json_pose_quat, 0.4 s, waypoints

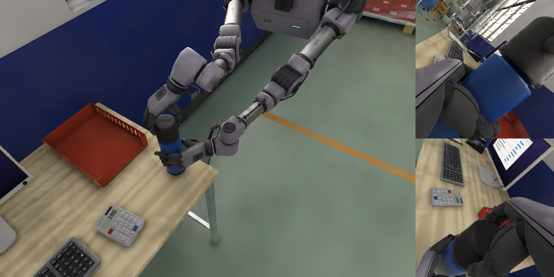R 728 -142 992, 0 0 -100, 76 -65 0, 66, tips 15 8 124, 24 89 125, 5 88 125, -14 84 122, -36 83 109. L 731 -165 876, 9 -100 -3, -99 -8 -7, 57, tips 16 -14 123, 25 -95 127, 5 -77 125, -14 -82 122, -37 -88 109. Camera 1162 299 1656, -53 -35 -78, -49 87 -6
{"right": {"position": [0.728, -0.142, 0.992], "rotation": [0.000, -0.909, -0.418, 0.001], "gripper": 0.066, "thumb": [0.015, 0.008, 0.124], "index": [0.024, 0.089, 0.125], "middle": [0.005, 0.088, 0.125], "ring": [-0.014, 0.084, 0.122], "little": [-0.036, 0.083, 0.109]}, "left": {"position": [0.731, -0.165, 0.876], "rotation": [0.452, 0.513, -0.504, 0.528], "gripper": 0.057, "thumb": [0.016, -0.014, 0.123], "index": [0.025, -0.095, 0.127], "middle": [0.005, -0.077, 0.125], "ring": [-0.014, -0.082, 0.122], "little": [-0.037, -0.088, 0.109]}}

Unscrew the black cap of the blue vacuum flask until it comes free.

{"right": {"position": [0.729, -0.143, 0.992], "rotation": [0.000, -0.676, -0.737, 0.002], "gripper": 0.050, "thumb": [0.019, 0.048, 0.115], "index": [0.022, 0.065, 0.123], "middle": [0.005, 0.073, 0.123], "ring": [-0.014, 0.082, 0.122], "little": [-0.036, 0.082, 0.109]}, "left": {"position": [0.731, -0.166, 0.876], "rotation": [0.451, 0.513, -0.505, 0.528], "gripper": 0.043, "thumb": [0.018, -0.063, 0.106], "index": [0.026, -0.078, 0.129], "middle": [0.005, -0.065, 0.122], "little": [-0.034, -0.080, 0.111]}}
